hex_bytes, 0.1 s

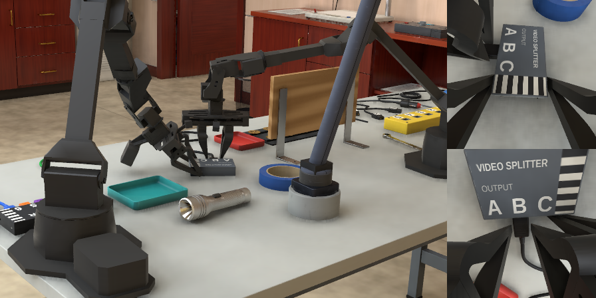R -7 510 1633, -1 100 4, -99 -1 -11, 26. L -47 519 1575, 64 76 7, 11 0 -99, 66. Camera 531, 1 29 96, 100 -3 0

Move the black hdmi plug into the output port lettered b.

8148017FD7FB8007F97C78008008007FD7F87F5000
